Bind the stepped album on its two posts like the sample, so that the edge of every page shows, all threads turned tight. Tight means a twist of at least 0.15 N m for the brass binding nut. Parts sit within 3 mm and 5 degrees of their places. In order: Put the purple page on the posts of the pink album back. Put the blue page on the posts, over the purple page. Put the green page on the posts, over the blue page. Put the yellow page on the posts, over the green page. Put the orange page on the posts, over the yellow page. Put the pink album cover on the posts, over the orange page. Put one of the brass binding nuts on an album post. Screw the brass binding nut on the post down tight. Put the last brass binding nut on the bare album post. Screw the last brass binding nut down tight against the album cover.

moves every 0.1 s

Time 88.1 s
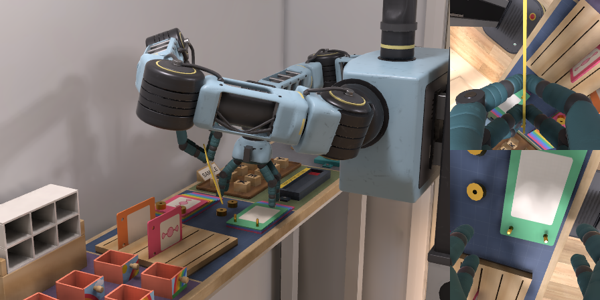C517 R513641627489599503596512475103t519440631i519560631m481559631r481440631e564584687 L490609595533594504406533488000t519505630i519494631m481494631r481505631e480562517

R501463498502467514500 L498503513503476489500e500504495
R501464498500466514500 L498504514504476489500
R500465498498467514500 L498506514505476489500
R499467498497467514500 L499507514506475490500
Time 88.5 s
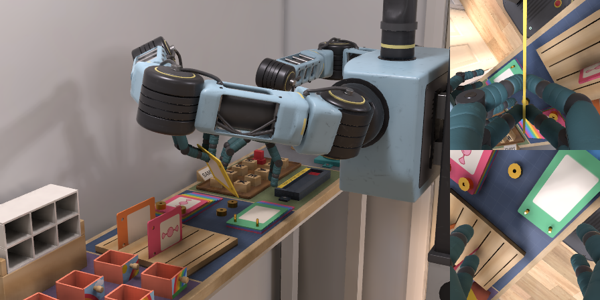C517 R512629626472596496595529514103t519440631i519560631m481559631r481440631e570579692 L489610600542589519419546464000t519505630i519494631m481494631r481505631e481564515

R499469497495467514500 L499508514506476490500
R499472497494467514500 L499508515507476491500
R498475496492467513500 L499509515508476491500
R497478496491467512500 L499509515509476492500
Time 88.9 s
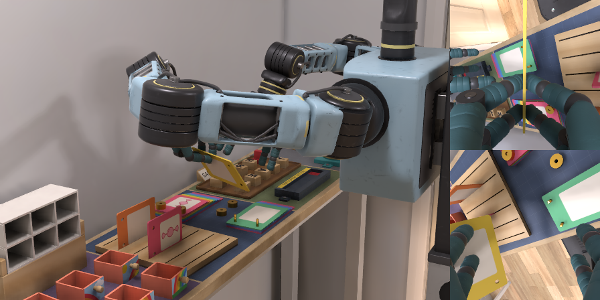C517 R511619625462589476576545546103t519440631i519560631m481559631r481440631e580579696 L489613606544581538438558447000t519505630i519494631m481494631r481505631e481568510

R497482496490467512500 L499509514509476492500t500470479i500542459
R497487496489467511500 L499508513509476492500
R497491496488468510500 L500508512510476493500
R496496495490473507500 L500506510509480495500
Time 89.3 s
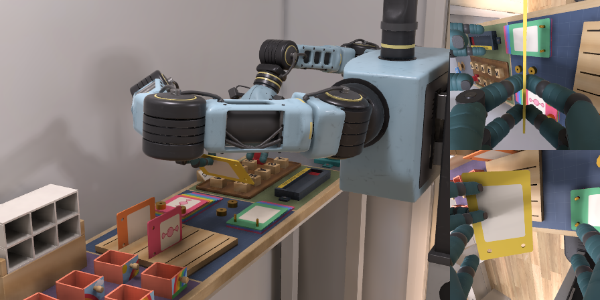C517 R510613623465580451547560564103t519440631i519560631m481559631r481440631e587583698 L488616611537572558461569439000t519505630i519494631m481494631r481505631e483571504

R497499495492480505500 L500504507507485497500
R498501496495488503500 L501502503504492498500
L501501501
hold
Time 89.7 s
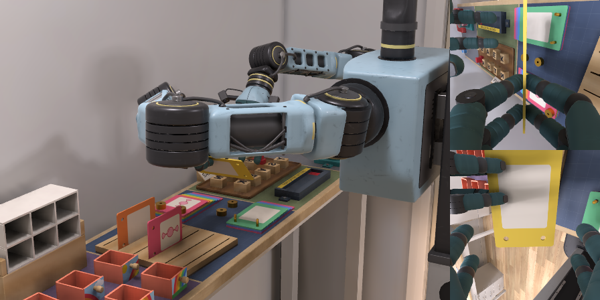C517 R509613621472574439532567567103t519440631i519560631m481559631r481440631e586586698 L488617613531567567471574439000t519505630i519494631m481494631r481505631e484573501

hold
hold
R500508493
R498516486499501501500
R496522481
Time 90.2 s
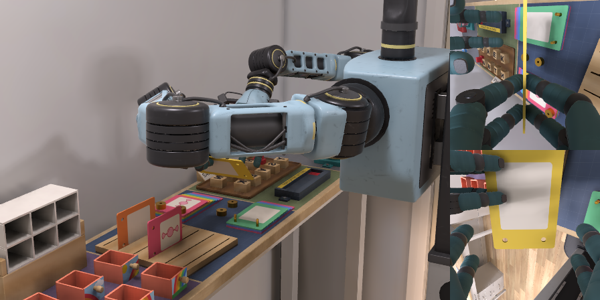C517 R509614620472574439532567567103t519440631i519560631m481559631r481440631e585587697 L488617613531567567471574439000t519505630i519494631m481494631r481505631e484573501

R494522481t500501500r500501500
R495517485t500505501i500493501m500494501r500506501
R496511489t500502500i500497500m500498500r500503500e491503496
Rt500505501i500491502m500492502r500508502e495500498
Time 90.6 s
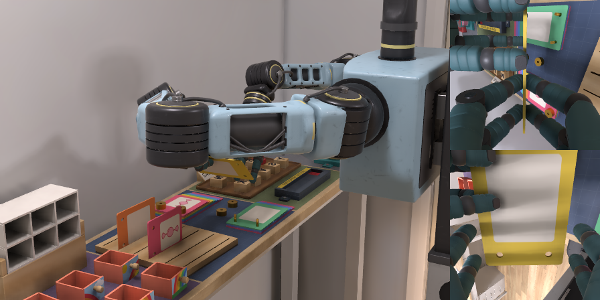C517 R506622614471573439532568566096t519444632i519556632m481556632r481443632e581590695 L488617613531567567471574439000t519505630i519494631m481494631r481505631e484573501

R500502497t500499500i500501500m500501500r500499500
Ri500502499m500501499r500498499 Lt500471480i500542458m500543461r500459460
R501500500t500503499i500499498m500499498r500502498
Rt500508499i500498499m500493499r500508499
